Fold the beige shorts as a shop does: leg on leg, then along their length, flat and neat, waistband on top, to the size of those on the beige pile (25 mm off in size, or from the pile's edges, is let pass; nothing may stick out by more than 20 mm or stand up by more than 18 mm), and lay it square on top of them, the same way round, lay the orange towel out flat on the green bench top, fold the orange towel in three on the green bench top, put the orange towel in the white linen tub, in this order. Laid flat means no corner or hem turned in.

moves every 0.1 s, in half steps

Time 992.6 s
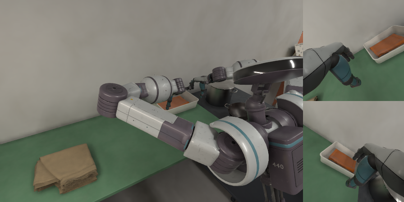C532 R589681572490598516449481584088t521504653i530612655m506612655e721613530 L524681532491598516550519416087t521495653i530388655m505388655e462611422

R503486462502500502500t500495500i499504500m500504500 L485486452t500505500i500495500m501495500
R503486464t500498500i500501500m500502500 L487486458500500502500t500502500i500499500m500498500
R502488470502500500500t500495500i500505500m500505500 L489490464t500505500i500496500m500495500
R500490478t500493500i500507500m500507500 L490492472500500500500t500506500i500494500m500494500
R500496488t500492500i500508500m500508500 L494496484t500509500i500491500m500491500
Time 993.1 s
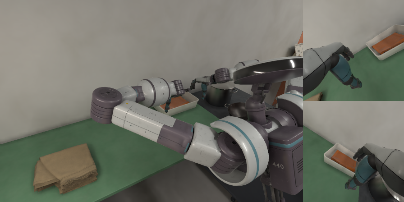C532 R589678564489598518449479584099t521498653i530618655m505618655e724613529 L521678523490598518550521416097t521501653i530383655m506383655e458610411

hold
Ri500502500
Lm500499500
hold
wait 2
R498500500 L498500500
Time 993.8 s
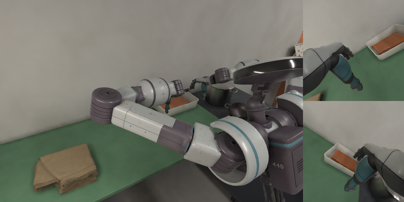C532 R589678564489598518449479584110t521492653i530623655m505623655e724613529 L521678522490598517550520416111t521508653i530376655m506377655e458610411

hold
hold
hold
hold
hold
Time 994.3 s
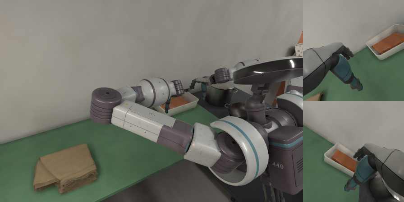C532 R589678564489598518449479584110t521492653i530623655m505623655e723612529 L521678522490598517550520416111t521508653i530376655m506377655e458610410

hold
hold
hold
hold
hold
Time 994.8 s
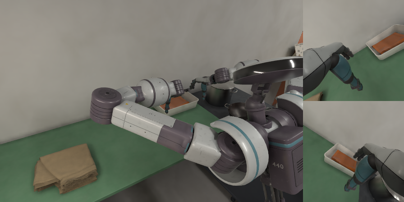C532 R589678564489598518449479584110t521492653i530623655m505623655e723612529 L521678522490598517550520416111t521508653i530376655m506377655e458610410

done
